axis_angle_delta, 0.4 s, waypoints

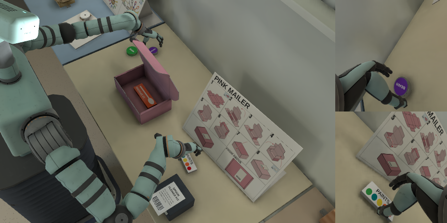R 475 -373 45, 2 -1 -100, 99 -16 3, 56, tips 13 5 104, 18 73 106, 3 74 105. L 673 223 43, 3 -1 -100, -94 35 -4, 69, tips 13 1 104, 18 -80 106, 3 -80 105. Base. Camera 98 -805 1207, 30 47 -83, 84 -54 0

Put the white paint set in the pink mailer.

right position: -0.1 0.2 -3.1; rotation: -0.39 -0.92 0.04 0.4; gripper: 5.6; thumb: 0.0 0.0 0.0; index: 0.0 0.0 0.0; middle: 0.0 0.1 0.0
left position: 0.0 0.0 0.0; rotation: -0.99 0.10 0.03 0.1; gripper: 6.8; thumb: 0.0 -0.1 0.0; index: 0.0 0.1 0.0; middle: 0.0 0.0 0.0
base: 0.0 0.0 0.0
